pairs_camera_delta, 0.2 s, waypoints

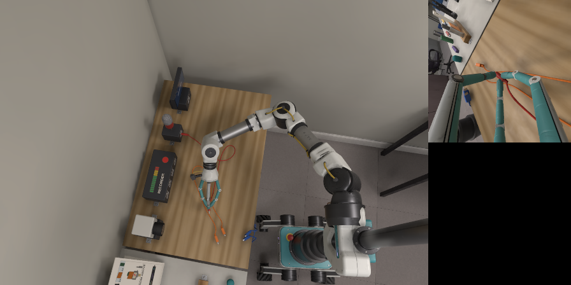R -24 294 1550, -2 91 41, 8 -40 91, 10, tips 0 -16 200, 9 5 201, -7 5 200. Camera 1619, -4 -32 -95

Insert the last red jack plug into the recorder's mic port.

position x=-3 y=-9 z=-10 rotation rx=-0.1 ry=+0.1 rz=-0.1 grip=+13 thumb thumb_x=+0 thumb_y=+1 thumb_z=+0 index index_x=-27 index_y=-4 index_z=-10 middle middle_x=+27 middle_y=-1 middle_z=-10
